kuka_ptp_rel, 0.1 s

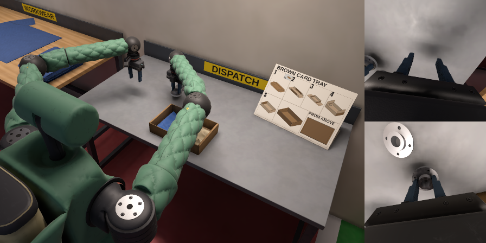R joints 92 -8 -102 41 101 -83 -127, 972 222 56, 0 0 -100, -8 -100 0, 32. L joints 94 55 -92 88 92 -91 33, 861 434 121, 0 0 -100, 0 100 0, 57. Torso joints 558. Base. Camera -215 -585 1054, 64 41 -65, 55 -83 2

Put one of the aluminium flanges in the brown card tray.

R: PTP_REL {A1 0.33, A2 0.42, A3 0.16, A4 0.84, A5 0.03, A6 -0.23, A7 0.90}
R: GRIP(1.0)
L: PTP_REL {A1 -0.02, A2 -0.04, A3 0.00, A4 -0.07, A5 -0.02, A6 0.02, A7 -0.03}
